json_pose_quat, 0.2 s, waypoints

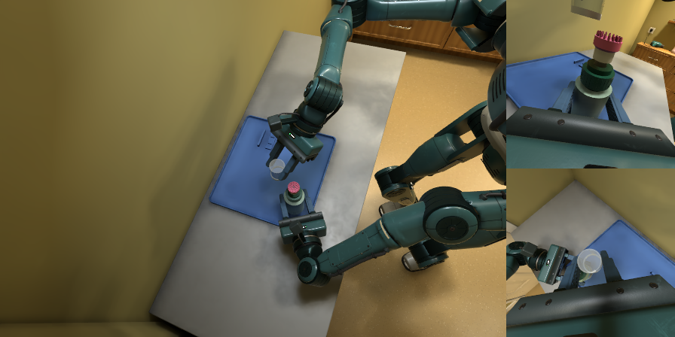R 596 -88 190, 59 25 -77, 38 -92 -1, 37. L 569 -53 63, -8 -97 -22, -100 8 0, 52. Base. Camera 648 237 886, 0 -44 -90, -96 26 -13
{"right": {"position": [0.596, -0.088, 0.190], "rotation": [0.069, -0.923, -0.183, -0.332], "gripper": 0.037}, "left": {"position": [0.569, -0.053, 0.063], "rotation": [0.459, 0.529, -0.574, 0.425], "gripper": 0.052}, "base": [0.000, 0.000, 0.000]}

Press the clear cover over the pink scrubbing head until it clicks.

{"right": {"position": [0.553, -0.074, 0.201], "rotation": [0.070, -0.924, -0.184, -0.328], "gripper": 0.028}, "left": {"rotation": [0.459, 0.529, -0.574, 0.424], "gripper": 0.042}}
